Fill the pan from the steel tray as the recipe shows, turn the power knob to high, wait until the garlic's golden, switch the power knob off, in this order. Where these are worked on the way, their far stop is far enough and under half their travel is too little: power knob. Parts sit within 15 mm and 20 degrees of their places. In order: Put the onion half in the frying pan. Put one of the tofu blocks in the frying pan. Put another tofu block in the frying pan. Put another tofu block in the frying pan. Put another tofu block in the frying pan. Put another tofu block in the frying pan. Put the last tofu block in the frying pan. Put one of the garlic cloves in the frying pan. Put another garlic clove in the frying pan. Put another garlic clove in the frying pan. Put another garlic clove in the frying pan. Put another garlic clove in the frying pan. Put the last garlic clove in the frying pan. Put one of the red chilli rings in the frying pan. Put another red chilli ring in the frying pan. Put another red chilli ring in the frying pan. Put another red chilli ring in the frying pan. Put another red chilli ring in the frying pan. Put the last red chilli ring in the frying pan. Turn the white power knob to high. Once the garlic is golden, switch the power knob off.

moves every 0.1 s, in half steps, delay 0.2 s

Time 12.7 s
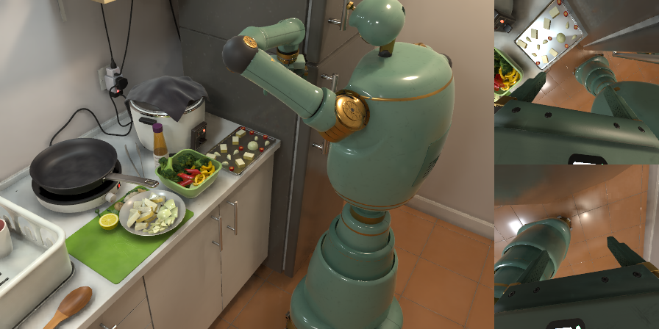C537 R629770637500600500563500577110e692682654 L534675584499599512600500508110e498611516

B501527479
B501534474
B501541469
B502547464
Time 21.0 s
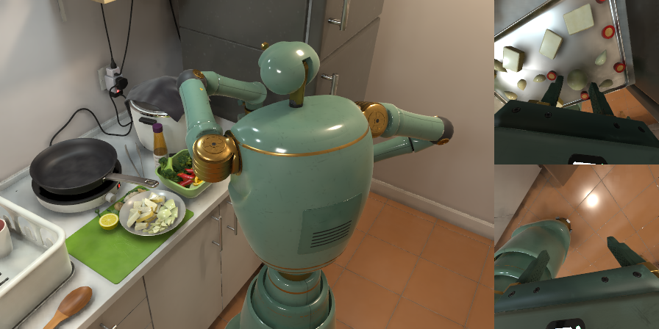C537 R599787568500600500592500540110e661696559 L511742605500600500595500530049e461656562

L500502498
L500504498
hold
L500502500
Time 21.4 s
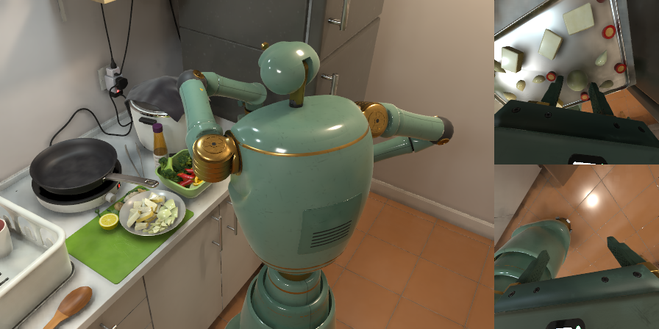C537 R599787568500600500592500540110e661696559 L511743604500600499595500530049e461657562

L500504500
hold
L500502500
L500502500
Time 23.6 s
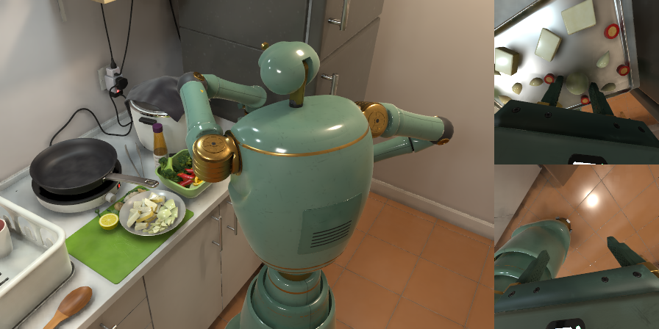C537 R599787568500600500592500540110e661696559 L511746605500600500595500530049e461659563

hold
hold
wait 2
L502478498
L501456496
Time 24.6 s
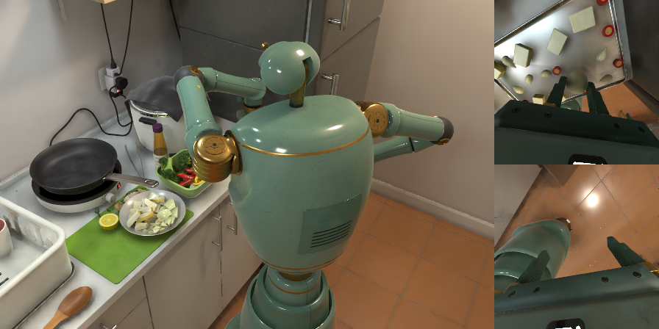C537 R599787568500600500592500540110e661696559 L510736602500600500595500530039e459653561

L427448432
L423454432
L419458433
L415460437
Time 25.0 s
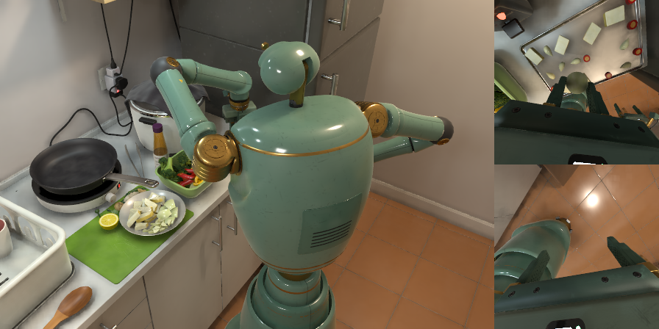C537 R599787568500600500592500540110e661696559 L496724590500600501595499530039e444641551

L412464438
L410468440
L407470444
L405470445
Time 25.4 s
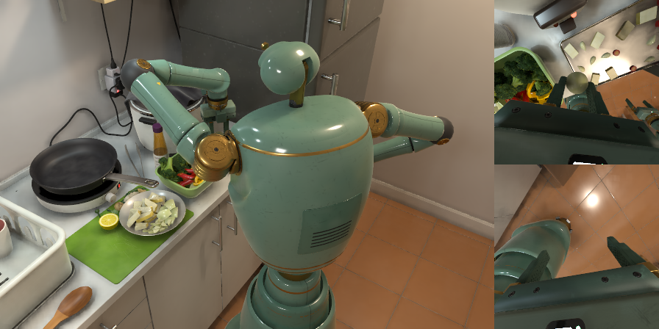C537 R599787567500600500592500540110e661696560 L478716577501600501595499530039e428636535

L405472447
L403476449
L400478453
L399480456
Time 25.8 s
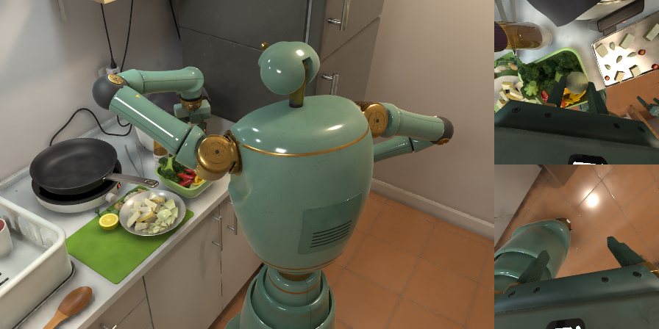C537 R599787567500600500592500540110e661696560 L457709566501600501595499530039e414636513

L397480458e471546413
L395482460
L394486464
L394488466e490546444
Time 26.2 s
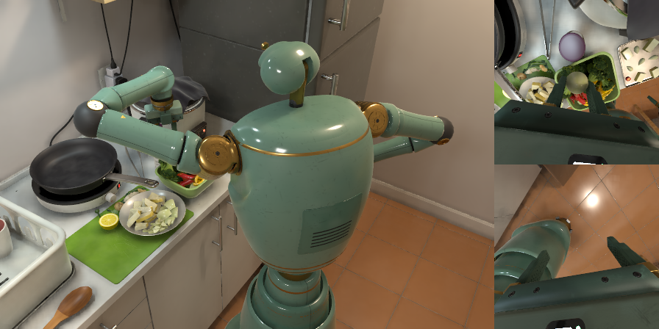C537 R599787568500600500592500540110e661696559 L436705557501600500595499530039e406644493

L391490469
L389494471
L391496473
L390498477
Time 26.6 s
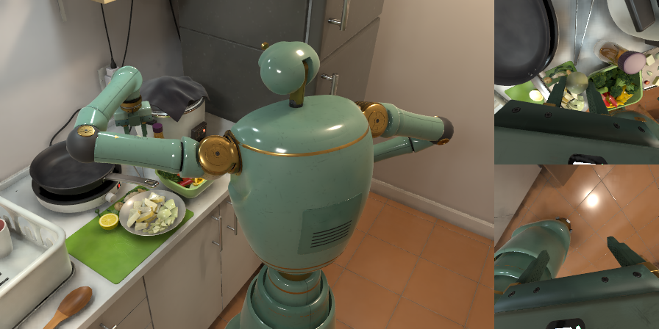C537 R598787567500600500592500540110e661696559 L413702551501600500595499530039e404654480

L389500483
L389504485
L390508490500500502500
L396512494
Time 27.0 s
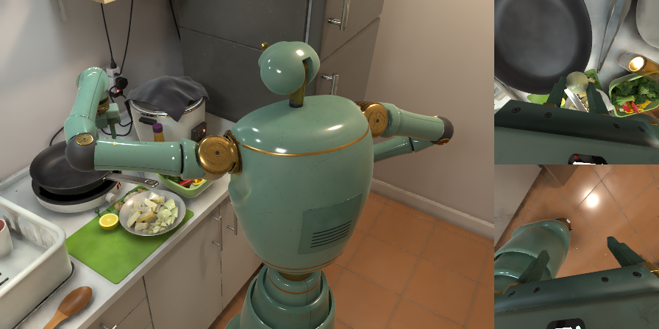C537 R599787567500600500592500540110e661696559 L390702547501600500595499530039e403658477

L411516499
L429518501
L451520503
L469520501
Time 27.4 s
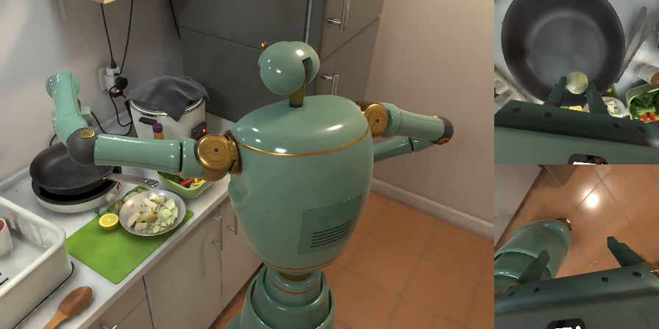C537 R598787567500600500592500540110e661696559 L369705547501600500595499530039e403658482

L484512500
hold
hold
hold
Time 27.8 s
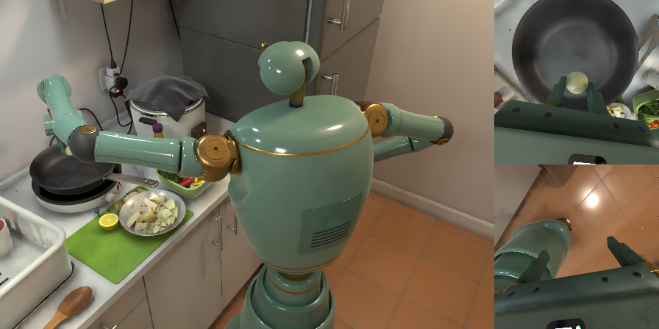C537 R598787567500600500592500540110e661696559 L364708547501600500595500530039e403658486

hold
L498524502
L497548504
L495558503e497512506
L496556501e497510506
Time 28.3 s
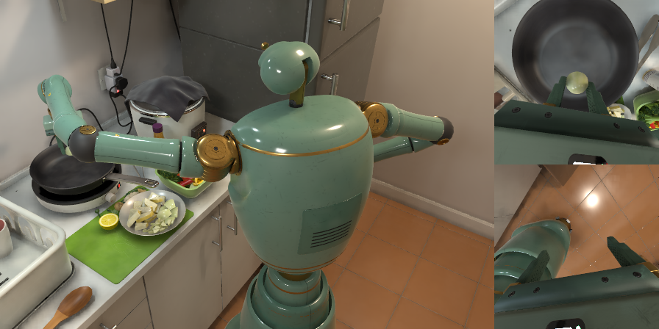C537 R599787567500600500592500540110e661696559 L364710547500600500595500530039e402659486

L500552500
L500550500
L500540500
L500528500
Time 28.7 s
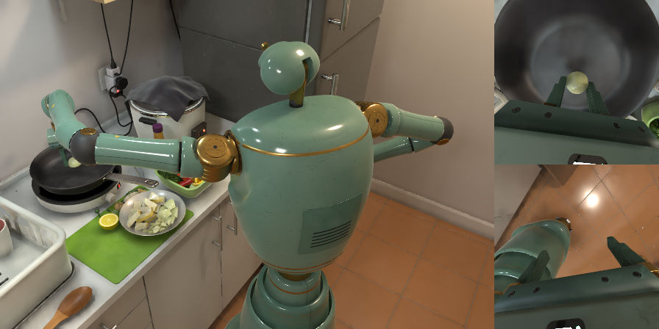C537 R598787567500600500592500540110e661696559 L363722548500600499595500530039e402662487

L500512500
L500502500
hold
hold
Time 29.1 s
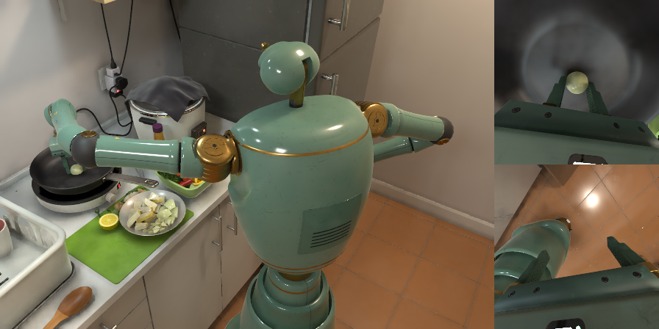C537 R598787567500600500592500540110e661696559 L363729548500600500595500530039e402664488

L502500498
L502502498
L500504498
L500504500
L500502500
L500502500
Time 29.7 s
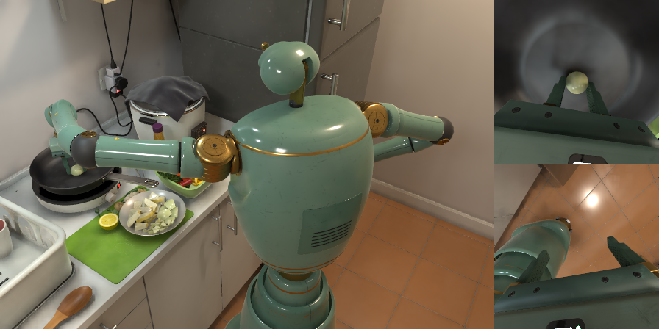C537 R599787567500600500592500540110e661696559 L363729548500600500595500530039e402664488

L500502498
L500502498
L500502500
L500504500
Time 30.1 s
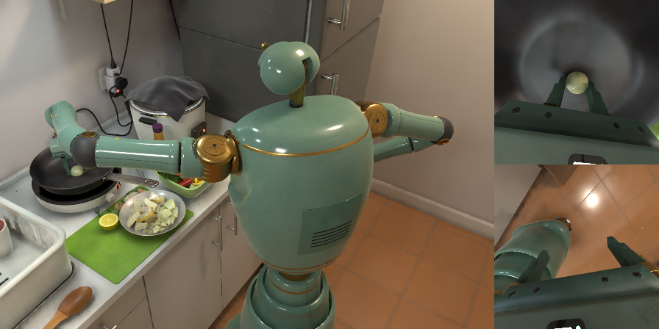C537 R598787567500600500592500540110e661696559 L363730548500600500595500530039e402664488

L500500500
hold
hold
hold
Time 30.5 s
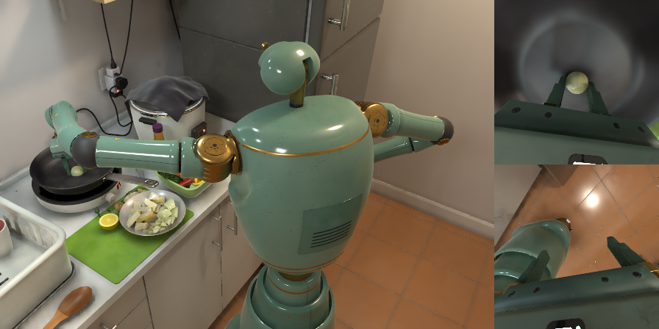C537 R599787567500600500592500540110e661696559 L363730548500600500595500530038e402664488

hold
hold
L500500498500500500507
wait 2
L500498500
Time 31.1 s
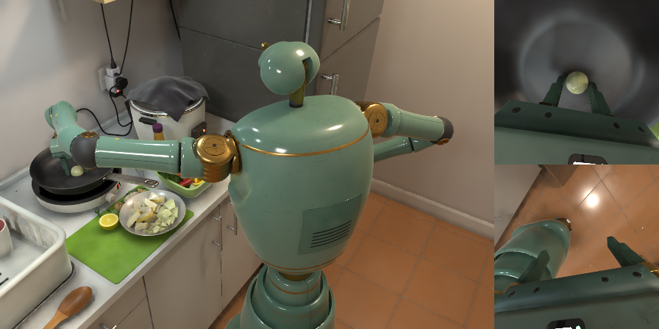C537 R598787567500600500592500540110e661696559 L363730548500600500595500530046e402664488

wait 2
L500476500
L506452499
L527440498502502500500
L551442498502502500497
L579452500504504501500
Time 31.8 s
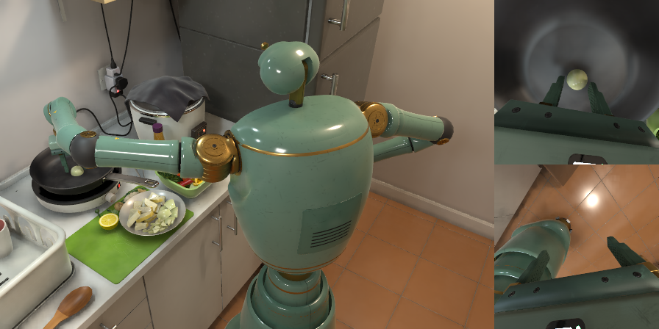C537 R598787568500600500592500540110e661696559 L363726548500600500595500530046e402663487

L599462501504504501500
L607470502504504501497
L608472506504504499500
L610476510504504499497
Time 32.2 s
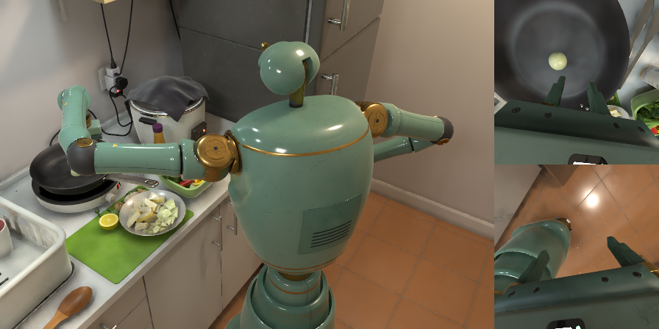C537 R599787567500600500592500540110e661696559 L378715547498600503596501528043e403663477

L611478515504504499500
L610480519504504499497e502482510
L610484521504504499500
L610488525504504499500
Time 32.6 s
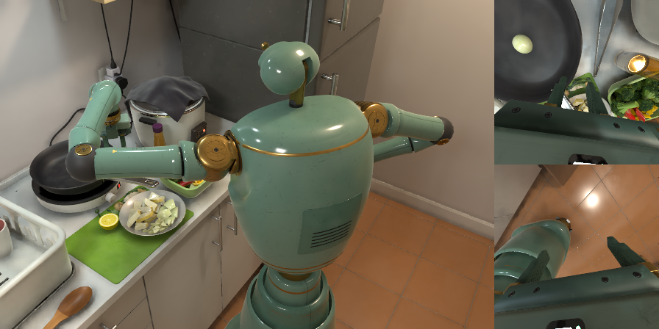C537 R598787567500600500592500540110e661696559 L401710549497600507597501525037e403663473

L609490529504506499500
L608494535504506499500
L607500538504504499500
L605506542506504499500e510454578
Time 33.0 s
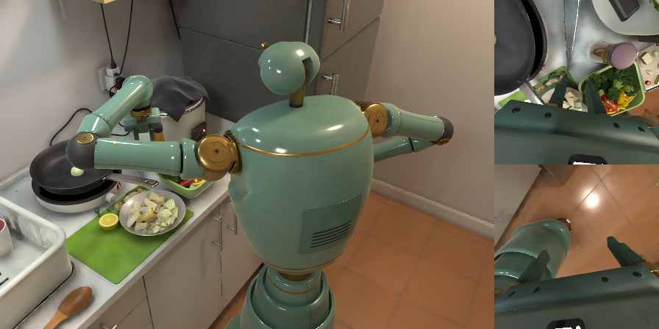C537 R598787567500600500592500540110e661696559 L424707554497599510597501522034e403657480

L604510546506504499500e517456590
L599516551506504499500
L597522557506504499500
L592530562506506499500
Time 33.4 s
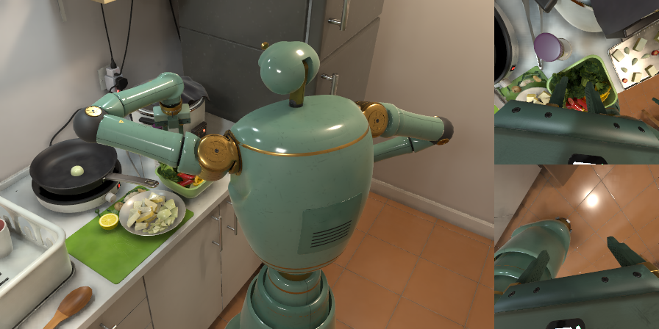C537 R599787567500600500592500540110e661696559 L446708563496599514598501520034e405648497

L585538563506506499500
L579546569506504499500
L572550572506504499500
L562558570506504499500
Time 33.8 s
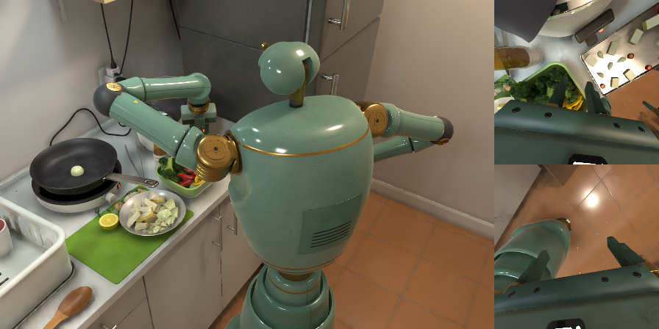C537 R599787567500600500592500540110e661696560 L466714575496598517599501516034e414644520

L553562567506504499500
L538560558506504499500
L527552547506504499500
L517542533
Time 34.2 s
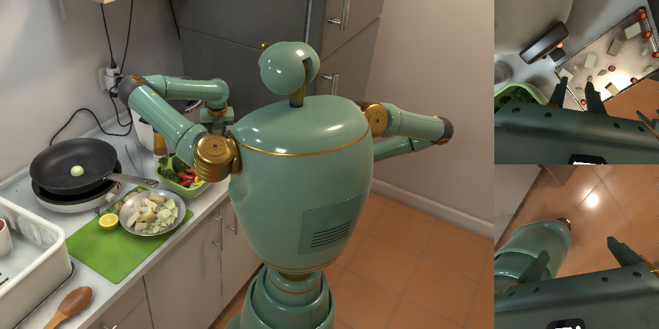C537 R599787568500600500592500540110e661696560 L479726590496598520599501514034e424650539

L509530522504502499500
L504516511
hold
hold
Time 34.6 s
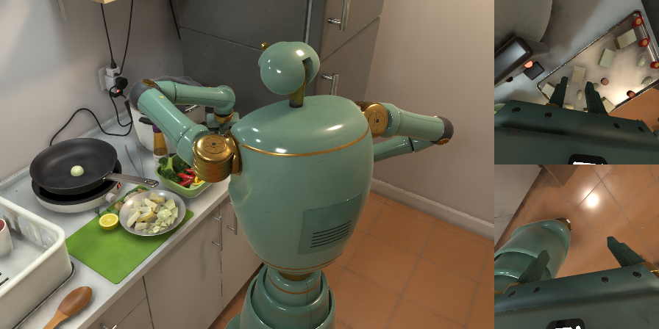C537 R599787568500600500592500540110e661696560 L483735598497597523599500512034e429657545

hold
hold
L502514502500502500500
L503528507500504500500
L503536509
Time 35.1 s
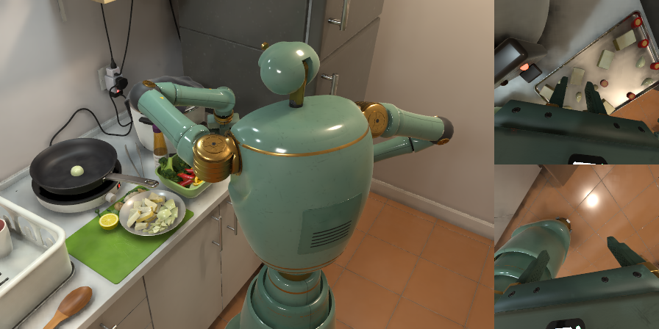C537 R599787568500600500592500540110e661696560 L483736598498597524599500512034e429658545

L501534508
L499526506
L499514504
L500506500
